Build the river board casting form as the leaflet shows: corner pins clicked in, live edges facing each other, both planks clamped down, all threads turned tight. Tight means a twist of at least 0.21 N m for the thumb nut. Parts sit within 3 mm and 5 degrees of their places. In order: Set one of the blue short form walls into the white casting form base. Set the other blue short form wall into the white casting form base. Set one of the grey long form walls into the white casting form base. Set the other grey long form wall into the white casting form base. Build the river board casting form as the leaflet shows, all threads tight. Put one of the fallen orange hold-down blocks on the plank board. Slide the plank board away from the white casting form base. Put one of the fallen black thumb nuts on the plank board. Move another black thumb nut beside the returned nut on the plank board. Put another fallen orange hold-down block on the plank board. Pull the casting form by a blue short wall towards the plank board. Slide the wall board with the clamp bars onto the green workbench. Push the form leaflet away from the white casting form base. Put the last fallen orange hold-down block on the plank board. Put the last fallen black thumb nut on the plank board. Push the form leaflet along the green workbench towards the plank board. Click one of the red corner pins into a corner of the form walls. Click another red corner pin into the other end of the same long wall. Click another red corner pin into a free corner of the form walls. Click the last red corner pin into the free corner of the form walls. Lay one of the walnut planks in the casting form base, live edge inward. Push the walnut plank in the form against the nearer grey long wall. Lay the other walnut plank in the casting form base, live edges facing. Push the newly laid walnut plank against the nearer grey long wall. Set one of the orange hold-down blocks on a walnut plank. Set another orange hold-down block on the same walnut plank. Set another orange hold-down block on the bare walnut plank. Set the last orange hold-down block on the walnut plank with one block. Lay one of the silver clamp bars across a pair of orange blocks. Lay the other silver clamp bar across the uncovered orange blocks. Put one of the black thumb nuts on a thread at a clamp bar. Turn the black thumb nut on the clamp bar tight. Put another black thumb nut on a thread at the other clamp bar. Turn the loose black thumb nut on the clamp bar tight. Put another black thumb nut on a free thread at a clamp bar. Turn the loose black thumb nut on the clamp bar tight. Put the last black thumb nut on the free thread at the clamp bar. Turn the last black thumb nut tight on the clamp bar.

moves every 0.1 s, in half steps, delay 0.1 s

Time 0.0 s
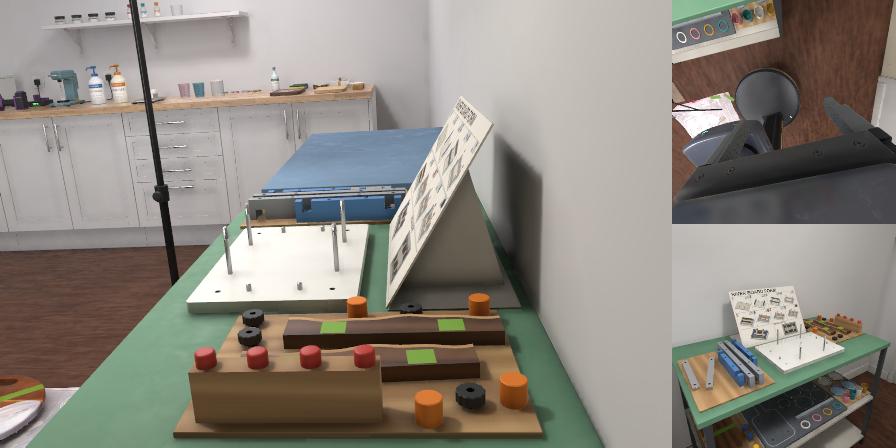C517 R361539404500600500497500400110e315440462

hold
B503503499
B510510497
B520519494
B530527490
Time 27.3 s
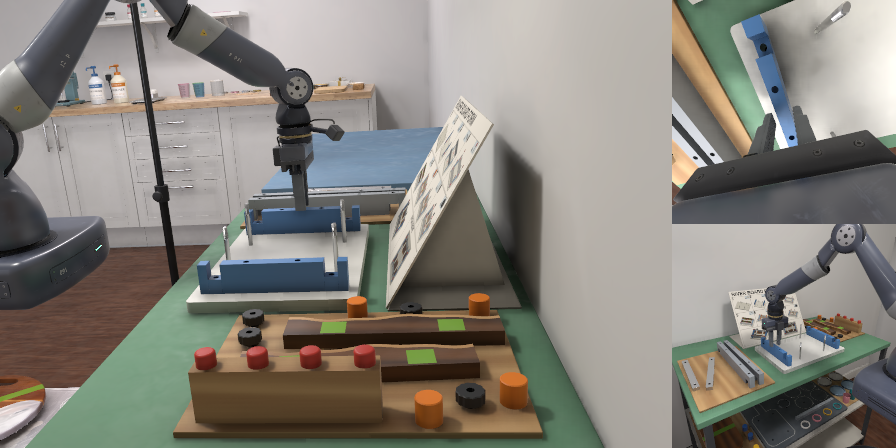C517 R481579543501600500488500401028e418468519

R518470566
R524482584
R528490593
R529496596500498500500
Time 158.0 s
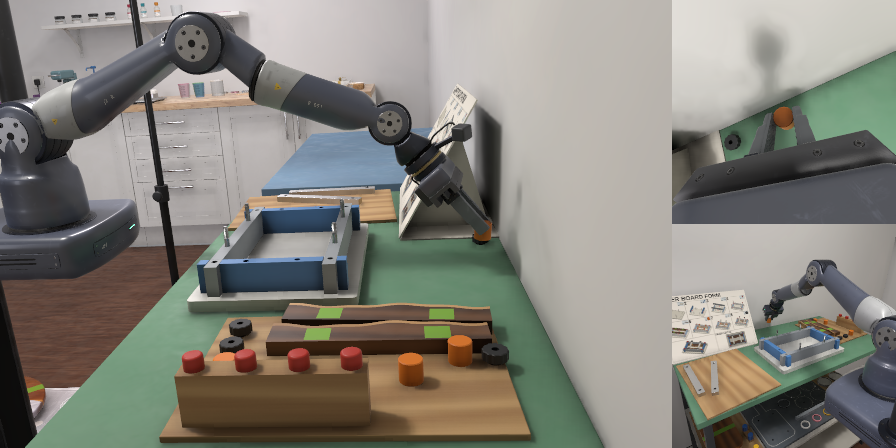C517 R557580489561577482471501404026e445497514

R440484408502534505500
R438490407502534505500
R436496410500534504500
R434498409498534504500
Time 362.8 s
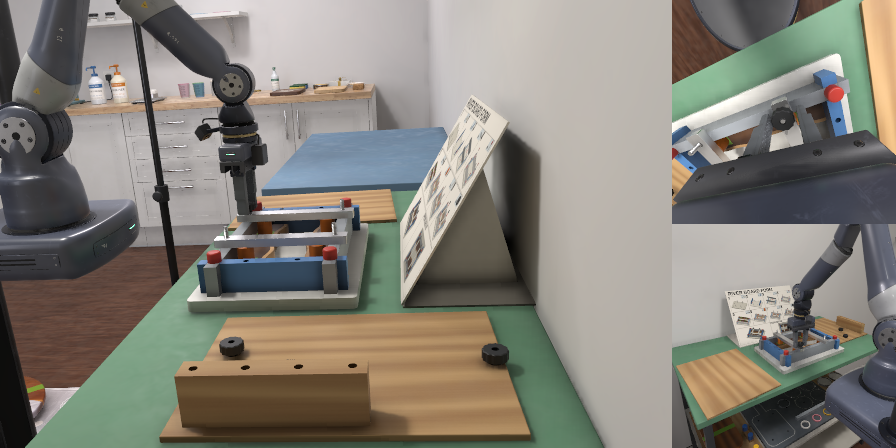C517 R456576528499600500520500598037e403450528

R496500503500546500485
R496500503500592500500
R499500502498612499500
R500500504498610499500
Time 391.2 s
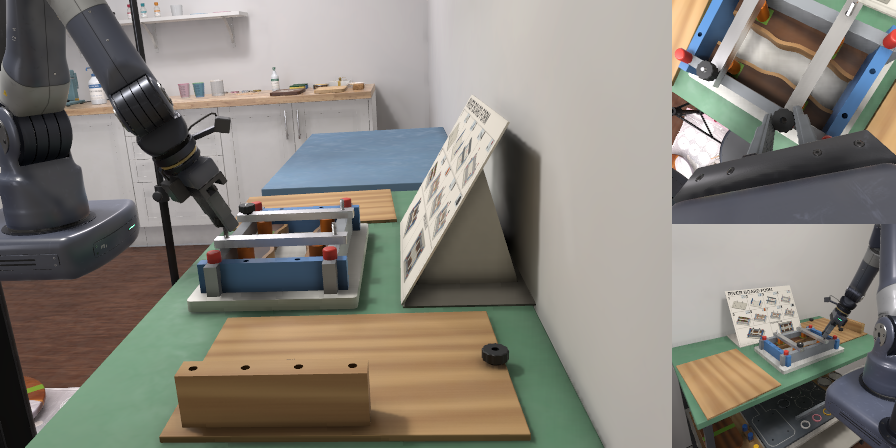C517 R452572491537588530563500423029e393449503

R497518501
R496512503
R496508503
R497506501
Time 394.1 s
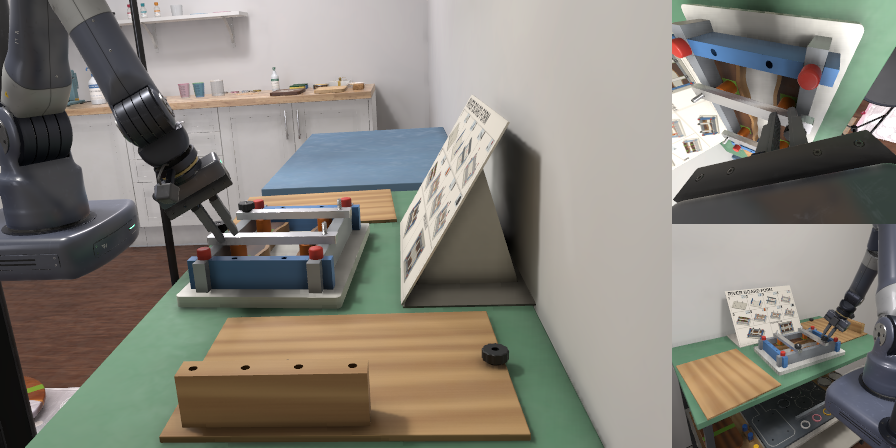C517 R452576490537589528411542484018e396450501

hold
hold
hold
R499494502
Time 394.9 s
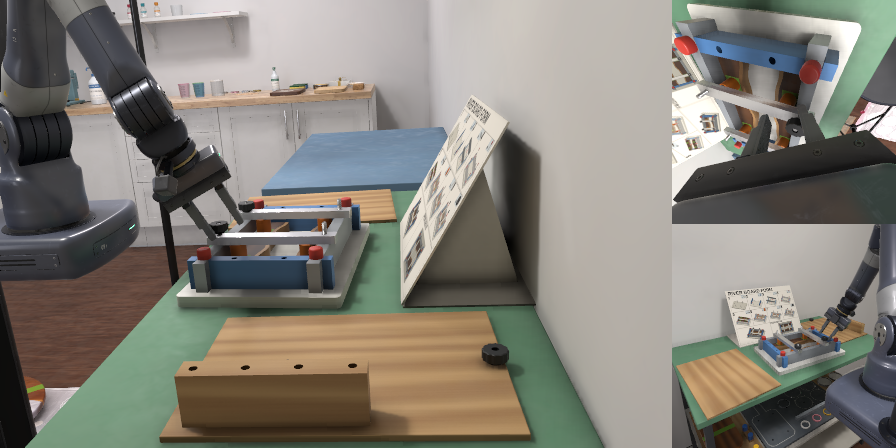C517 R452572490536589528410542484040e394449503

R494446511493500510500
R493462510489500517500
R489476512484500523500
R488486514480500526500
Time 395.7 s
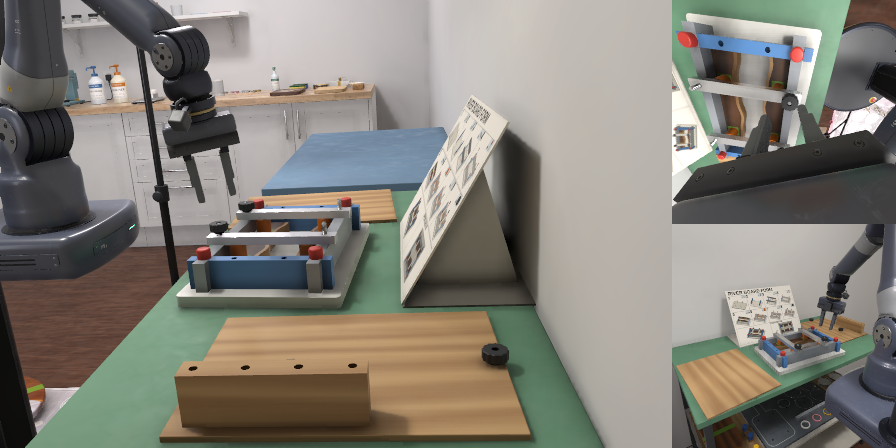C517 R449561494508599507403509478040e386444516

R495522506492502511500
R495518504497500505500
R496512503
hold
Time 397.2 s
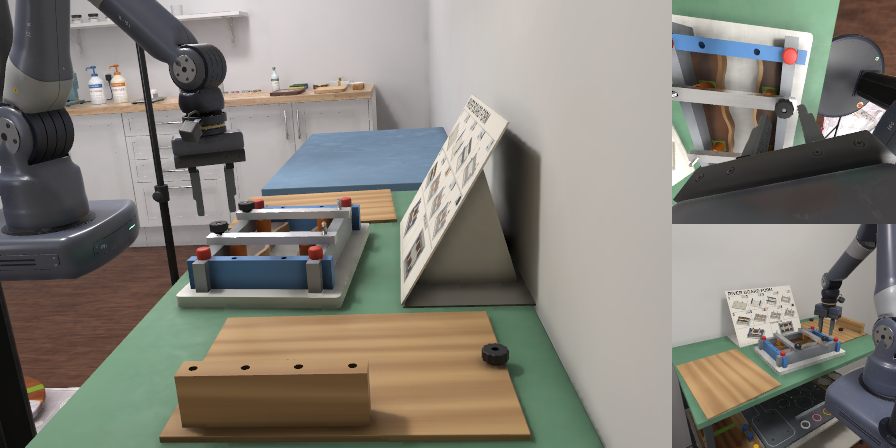C517 R448568495500600501402500478040e393446516

R496530503
R497522501
R499510502
R499504502
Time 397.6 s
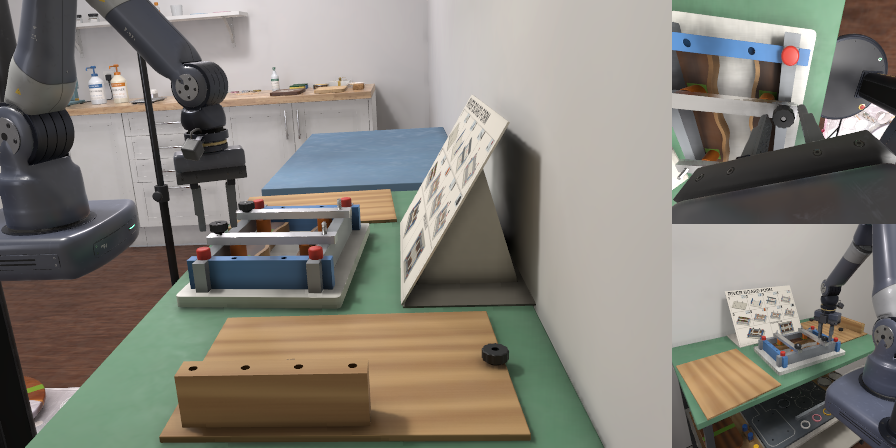C517 R448574495500600501402500478040e398448514

hold
hold
hold
R498500504500456500500
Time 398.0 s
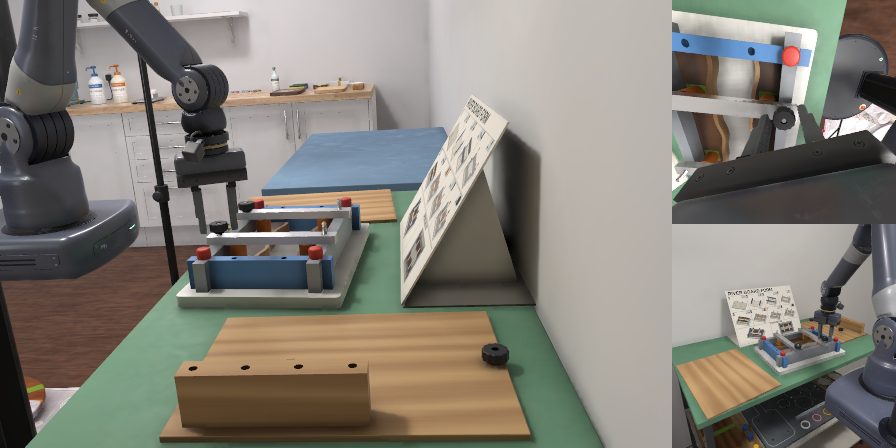C517 R448575495500600501402500478040e398448514

R498500504500414500500
R499500502500396500500
R497500501500396500500
R496500503500398500500
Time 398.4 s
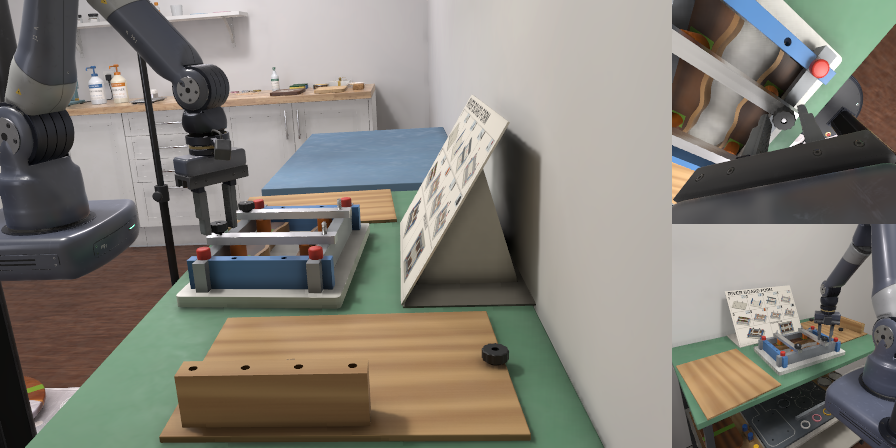C517 R448575495499600501433500426040e399449514

R498500504500396500500
R499500502498396499500
R499500502498396499500
R496498503500398500500
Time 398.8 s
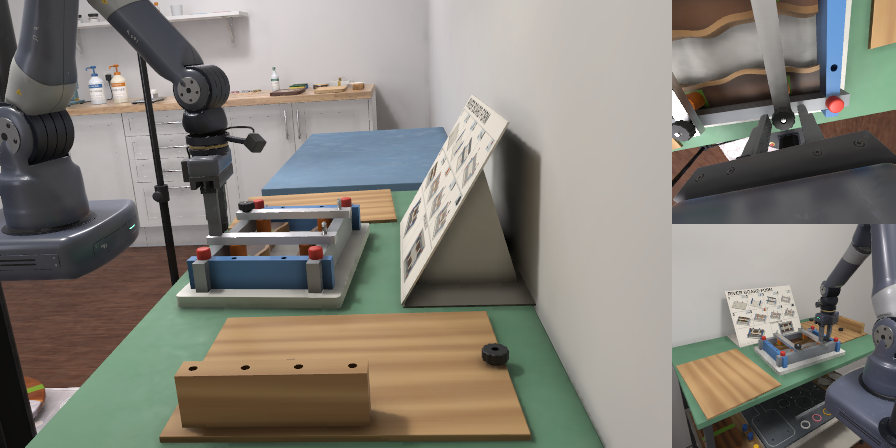C517 R448575495499600500495500400040e399449514

R497498501500398500500
R499500502500398500500
R499500502500398500500
R499500502500396500500
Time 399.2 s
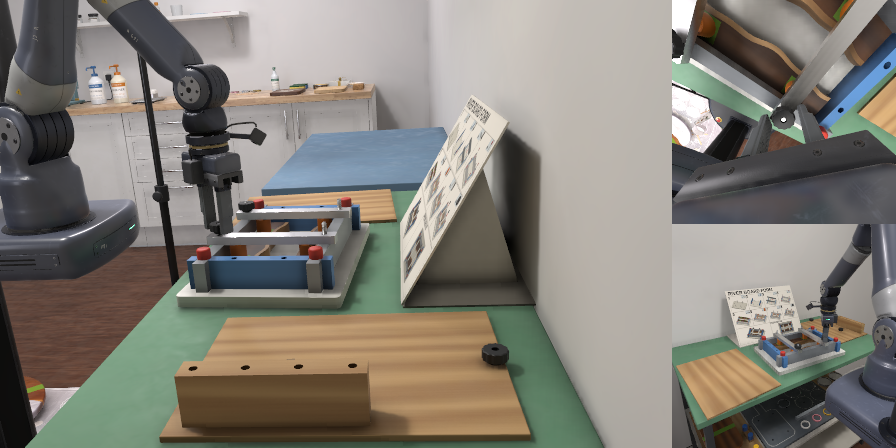C517 R448575495499600500574501432040e399449514

R497500501500398500500
R498500504500396500500
R498500504500396500500
R499500502500396500500
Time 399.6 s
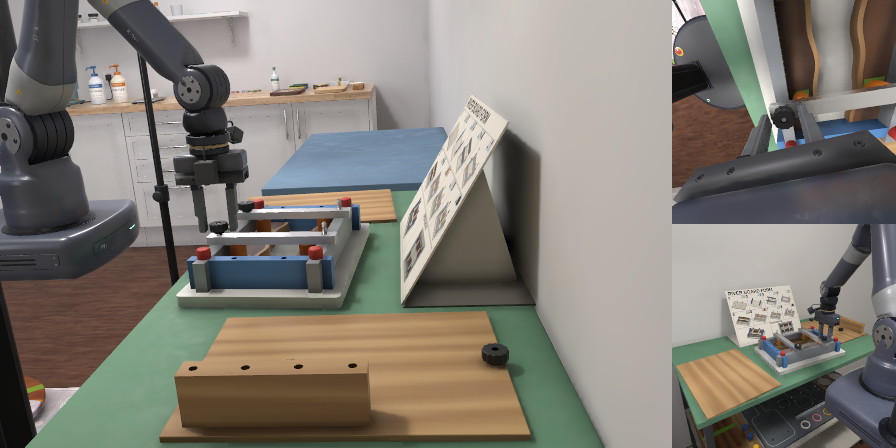C517 R448575495499600500600501504040e399449514

R497500501500396500500
R497500501501396498500
R499500502501404498500
R499498502498442499500
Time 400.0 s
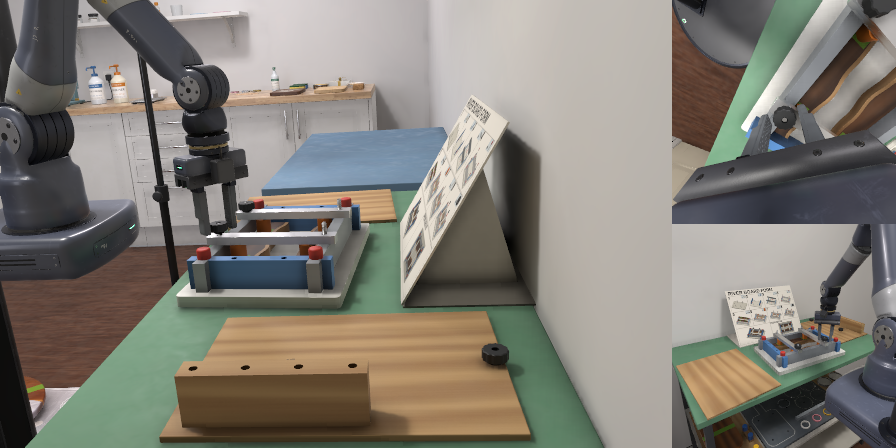C517 R448575495499600500569500572040e399449514

R498498504498478499500
R498500504
hold
hold
hold
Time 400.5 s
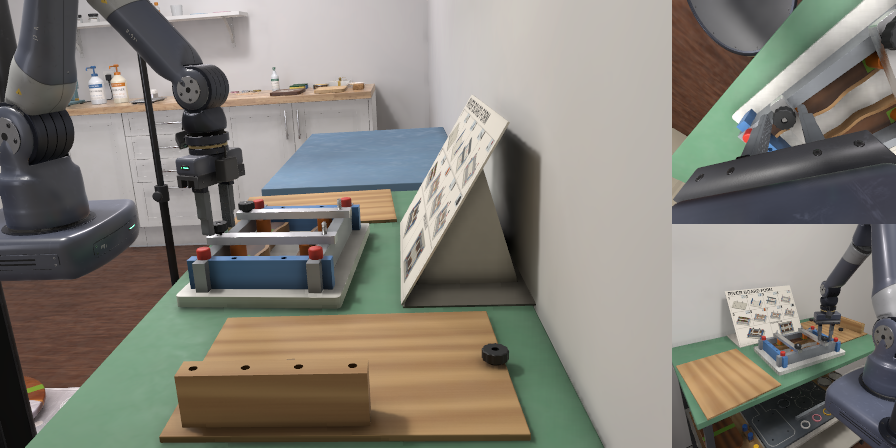C517 R448575495500600499555501584040e399448514

R497500501500546500482
R497500501500592500500
R499500502500608500500
R499500502500610500500
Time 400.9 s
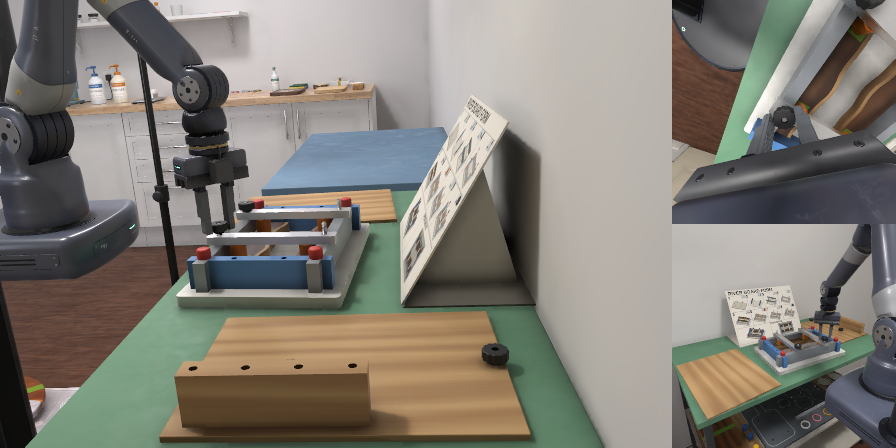C517 R448575495500600500585501552029e399448514

R496500503500610500500
R496500503500610500500
R498500504500610500500
R498500504500612500500
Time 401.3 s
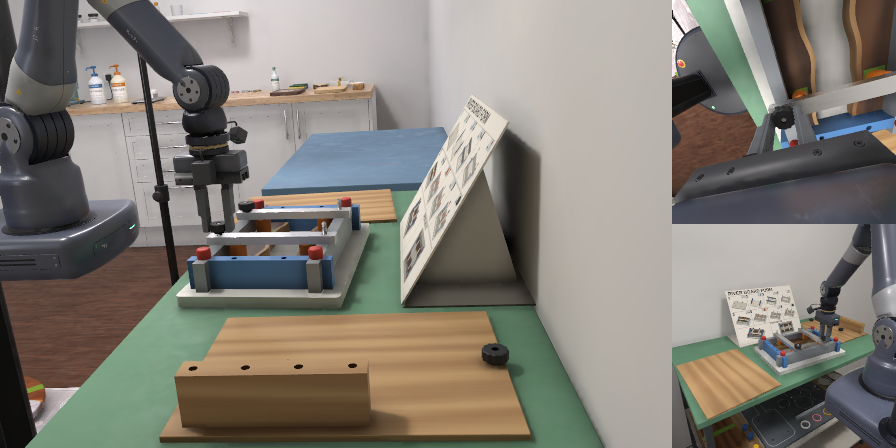C517 R448575495499600500596501472029e399449514

R499500502500610500500
R499500502500610500500
R499500502500612500500
R499500502500608500500
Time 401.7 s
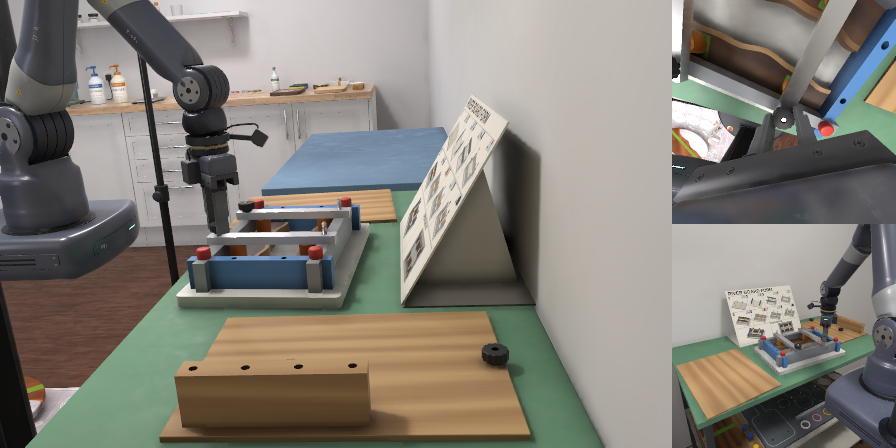C517 R447575495499600500543501410029e399449514

R499500502500608500500
R499500502500612500500
R499500502500610500500
R500500500500610500500
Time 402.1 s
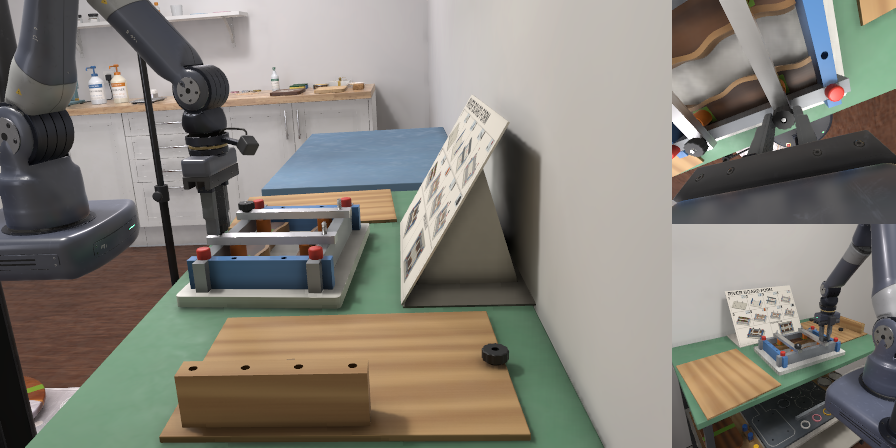C517 R447575495499600501463500407029e399449514

R500500500500610500500
R500500500500610500500
R500500500500610500500
R498500499498610499500
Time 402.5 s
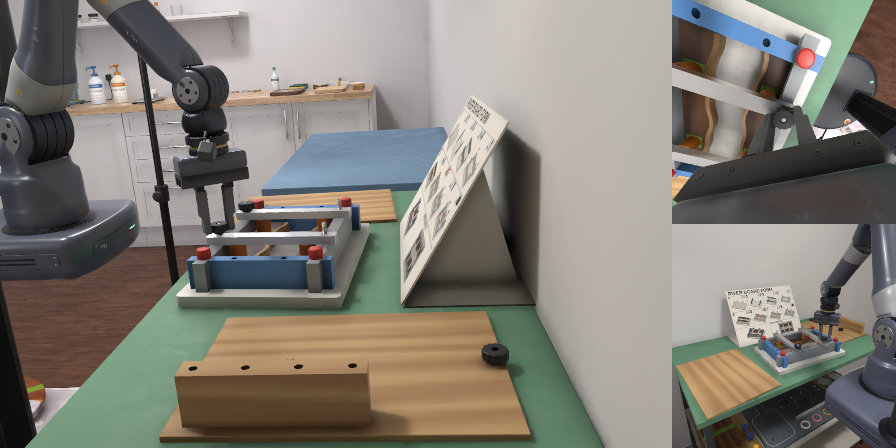C517 R448575495500600501406500465029e399449514

R498500499498610499500
R498500499500610500500
R498500499499608502500
R498500499499608502500
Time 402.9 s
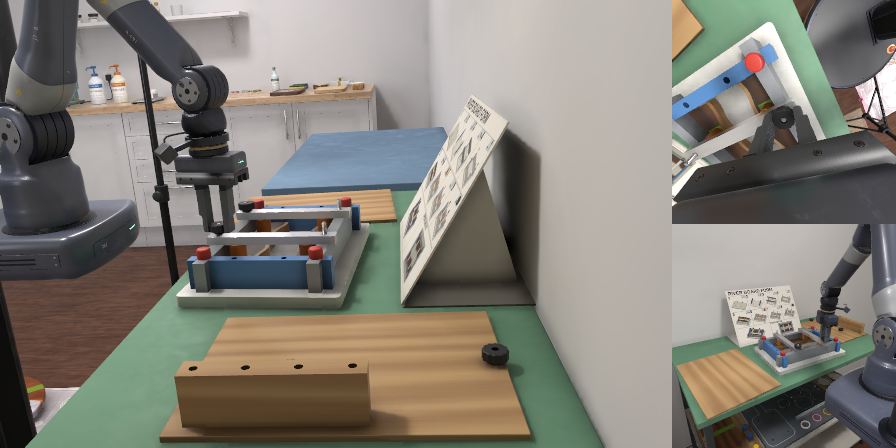C517 R448575495500600501411500546029e399449514

R498500499500610500500
R498500499500612500500
R496500500499612502500
R496500500499602502500
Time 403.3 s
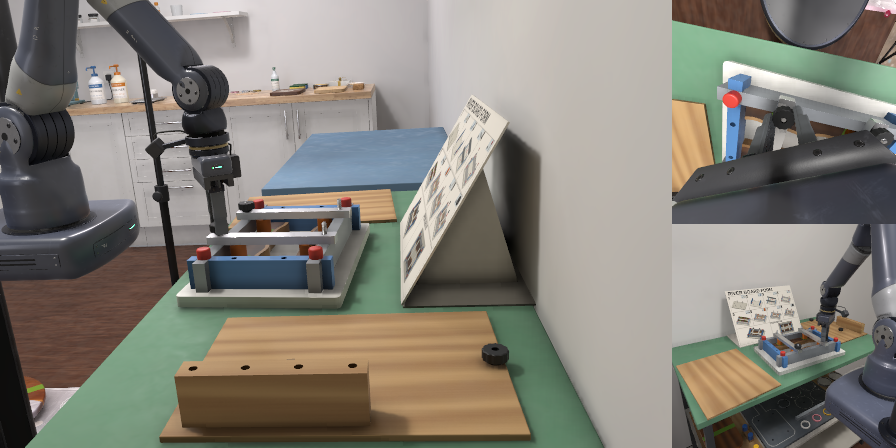C517 R448575495500600500474500597029e399449514

R497500501500564500500
hold
hold
R497500501500500500500
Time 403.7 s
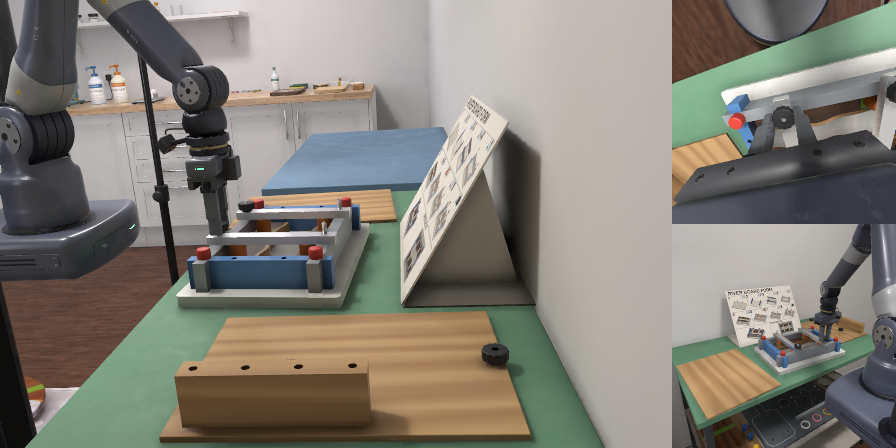C517 R448575495500600500513500599029e399449514

R497500501500492500510
R497500501500454500508
R497500501500412500500
R498500504500392500500
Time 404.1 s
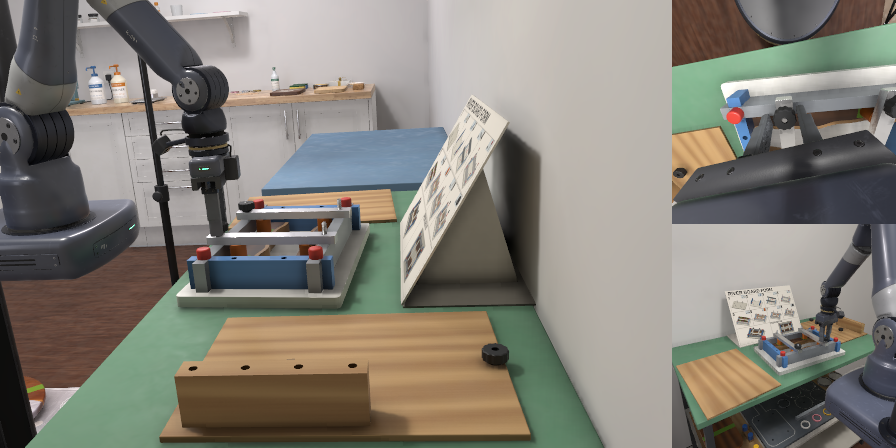C517 R448575495500600500489500599037e399449514

R498500504500390500500
R499498502498388499500
R499498502498390499500
R498500504500390500500
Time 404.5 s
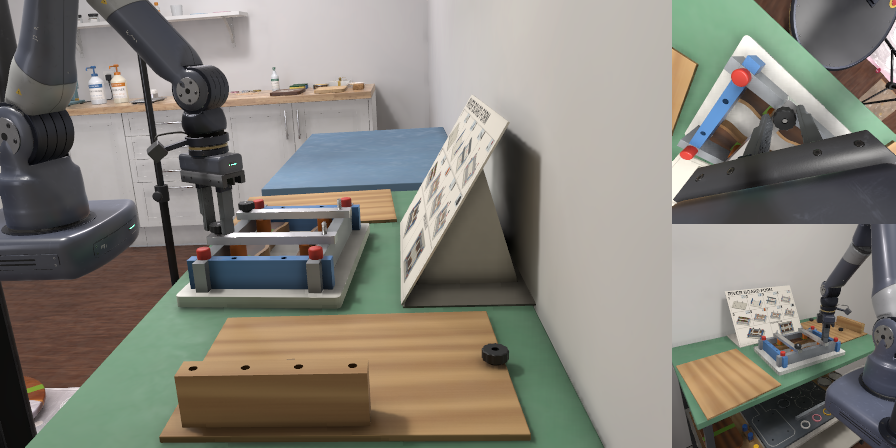C517 R448575495500600500419500559037e399449514

R496500503500390500500
R497500501500390500500
R499500502500388500500
R499500502500390500500
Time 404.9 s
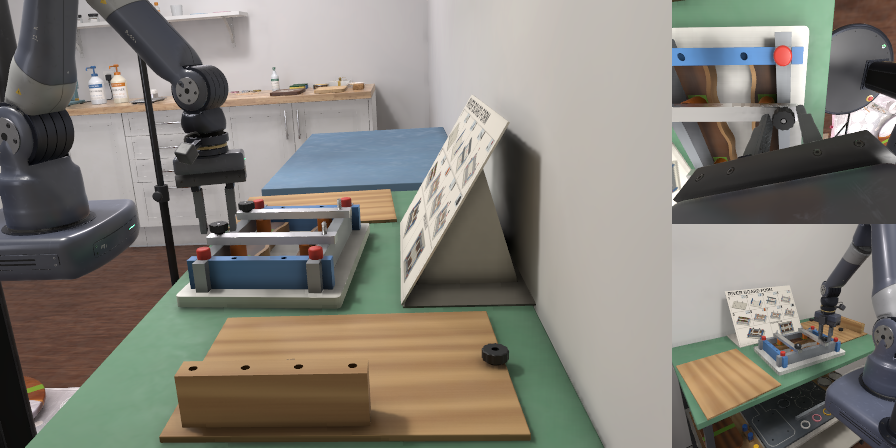C517 R448575495500600500402500480037e399449514

R498500504500390500500
R498500504500390500500
R499500502500388500500
R497500501500388500500
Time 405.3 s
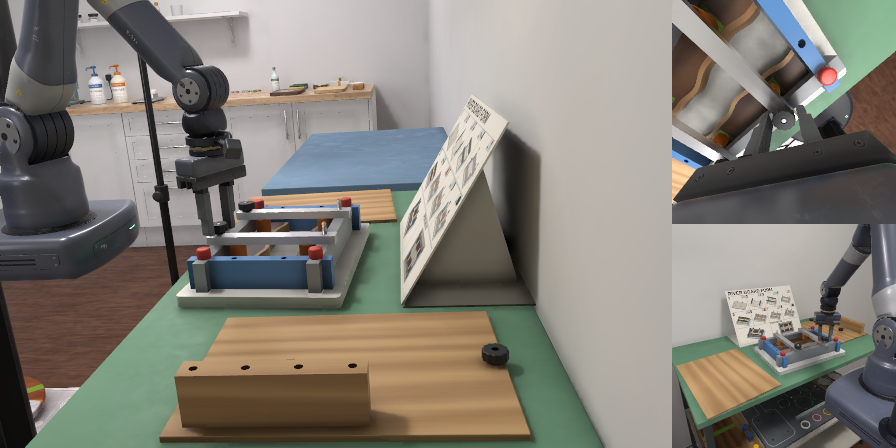C517 R448575495500600501449500414037e399449514

R497500501500390500500
R496498503500390500500
R498498504500390500500
R499500502498388499500
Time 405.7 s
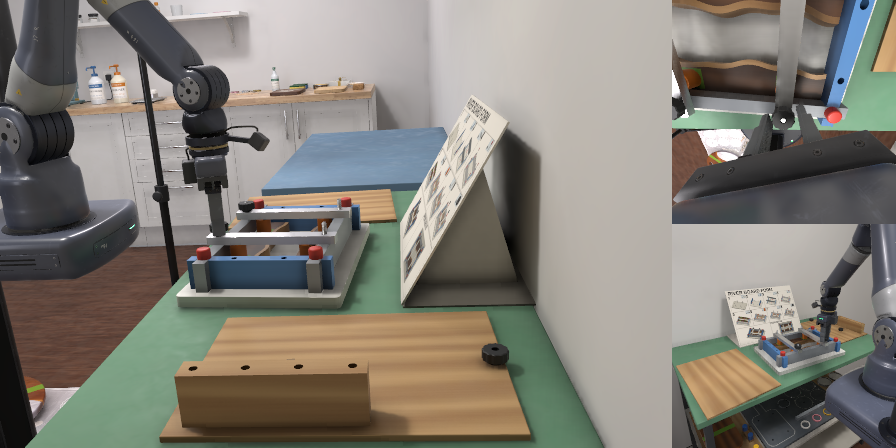C517 R448575495499600501530501405037e399449514

R499500502498390499500
R496500503500392500500
R499500502500390500500
R499500502500392500500
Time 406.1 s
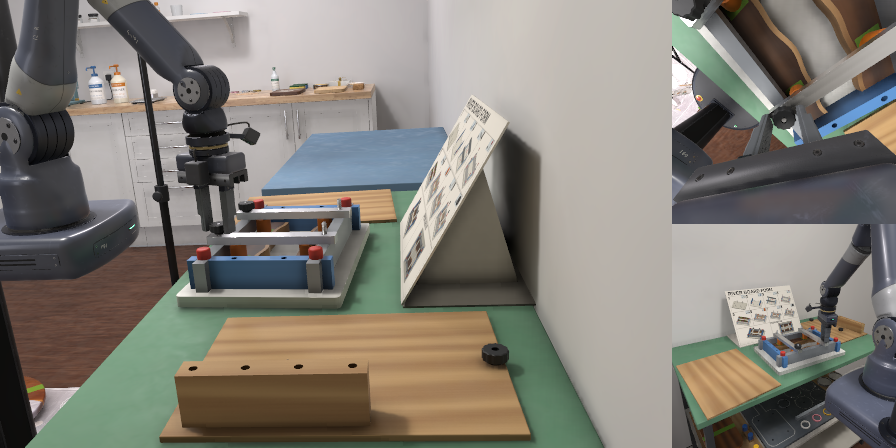C517 R448575495499600500591501458037e399449514

R499500502500390500500
R497500501500390500500
R497500501500388500500
R498500504500392500500
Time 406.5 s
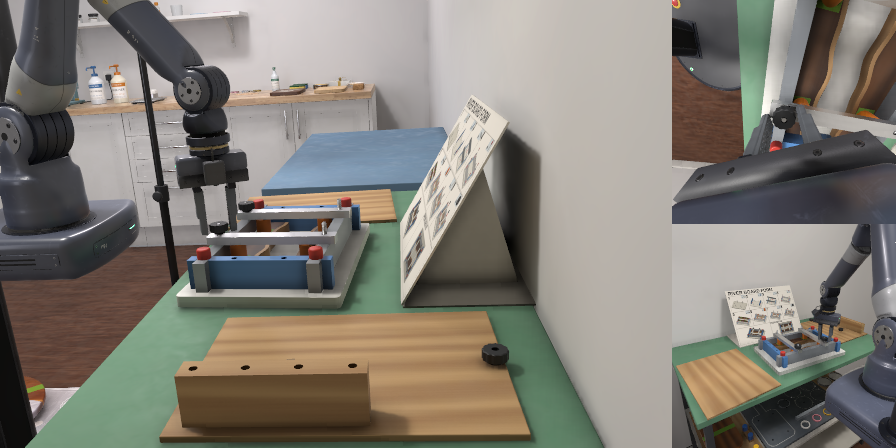C517 R448575495499600500592501539037e399449514

R498498504500398500500
R499498502500436500500
hold
hold
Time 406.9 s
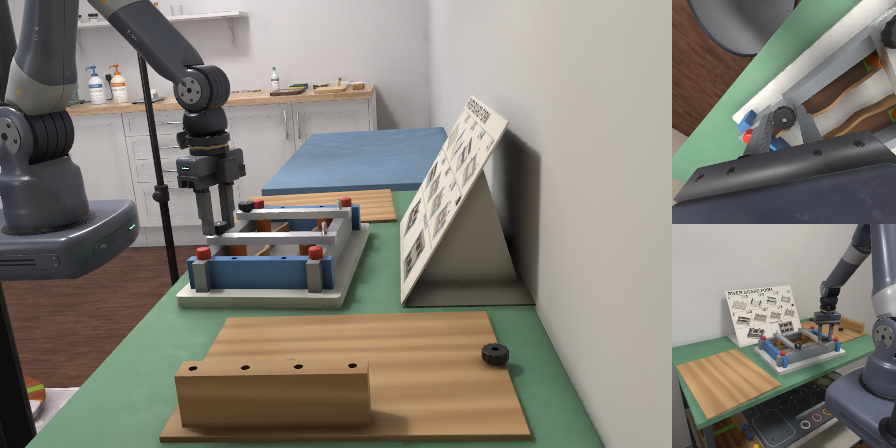C517 R448575495499600500554501584037e399449514

R496500503499500497500
hold
R499500502500500500500
hold
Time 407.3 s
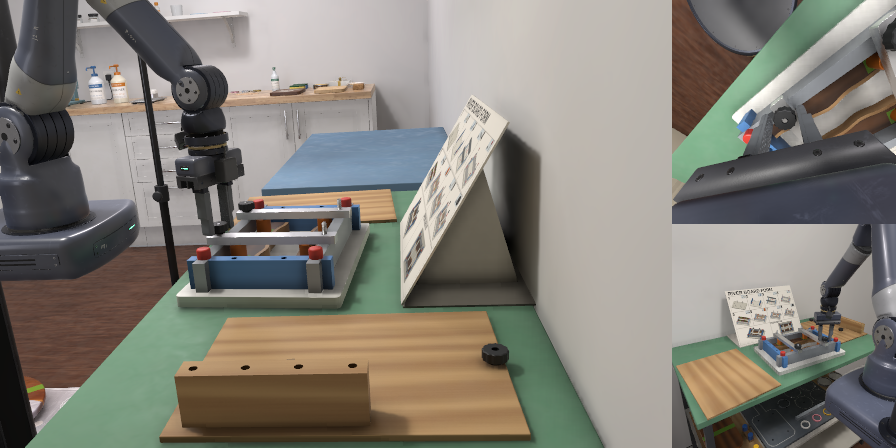C517 R447575495500600499554500584037e398448514

hold
R498500504500546500485
R499500502500592500500
R499500502500610500500
